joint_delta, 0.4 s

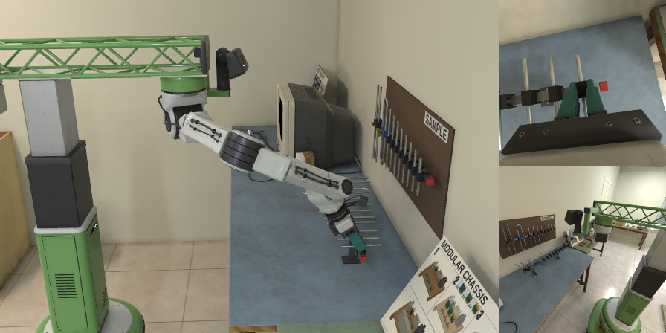R joints 66 94 -118 96 -116 34 46, 866 -170 128, 55 1 -83, 3 -100 0, 17. Torso joints 470. Base. Camera 540 -1680 978, -1 93 -36, 100 0 -2

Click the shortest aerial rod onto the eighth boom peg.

R501505503503505502499491 B500500500
